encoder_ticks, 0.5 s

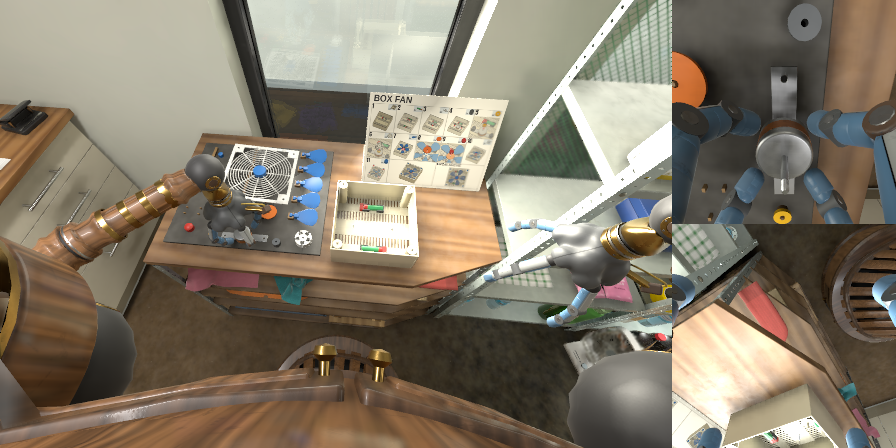R joints -70 -55 90 144 73 -109 -75, 366 -419 212, 9 15 -99, -25 96 12, 195, tips 0 -110 179, 109 0 179, 0 109 179, -109 0 179. L joints 82 60 -109 124 55 -92 92, 482 340 44, -1 0 -100, -70 -72 0, 64, tips 0 42 179, 42 0 179, 0 -41 179, -41 0 179. Torso joints 412. Base. Head 6 60. Camera 100 6 820, 49 5 -87, 10 -100 0
1257,1417,3073,3683,2881,811,1200,195,0,-110,179,109,0,179,0,109,179,-109,0,179,2984,2734,804,3456,2676,999,3093,64,0,42,179,42,0,179,0,-41,179,-41,0,179,412,0,0,2048,2112,2733

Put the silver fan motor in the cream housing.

1257,1417,3073,3683,2881,811,1200,195,0,-110,179,109,0,179,0,109,179,-109,0,179,2990,2730,794,3453,2664,1007,3089,55,0,36,179,37,0,179,0,-35,179,-36,0,179,412,0,0,2048,2110,2733
